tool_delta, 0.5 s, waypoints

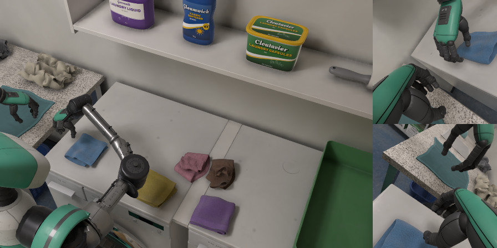R -470 1127 1022, 1 100 0, -90 1 44, 42, tips 15 19 124, 21 76 125, 4 75 125, -13 75 121, -28 78 109. L -621 1071 1054, 1 100 1, -83 1 -56, 38, tips 15 -20 125, 21 -73 125, 4 -73 125, -13 -73 122, -27 -75 110. Base. Camera 2066, 0 72 69, 100 0 0

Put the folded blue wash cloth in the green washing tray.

R497481561527501499498t500501500i500499500m500499500r500500501l500500500 L500500500500500500499t500501500i500500500m500500500r500500500l500500500 B500500500
